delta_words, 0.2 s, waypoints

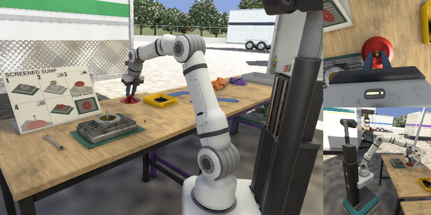R -161 326 1173, -20 95 25, 78 0 63, 24. Base. Camera 461, 1 32 95, 100 -3 0

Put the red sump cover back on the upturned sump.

R left 20 up 25 near 47 ccw 5 close 23 B500500500
